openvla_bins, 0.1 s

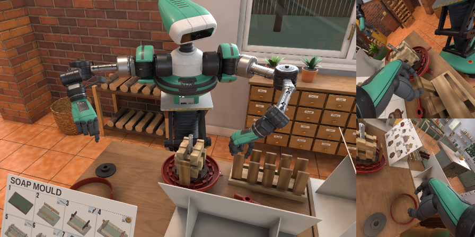R -310 61 974, 2 86 50, 53 42 -74, 28, tips 15 17 124, 15 77 125, 6 43 74, -10 40 66, -21 39 60. L 237 138 1022, 1 86 51, 94 17 -30, 21, tips 15 -21 124, 16 -71 125, 6 -44 66, -10 -40 58, -22 -41 53. Base. Camera 1598, -2 -86 -51

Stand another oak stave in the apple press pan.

128 128 128 128 128 128 75 128 128 128 128 128 128 128 128 128 128 128 128 128 128 128 120 116 132 128 127 128 17 128 128 128 128 128 128 128 128 127 128 128 128 128 128 128 128 128 128
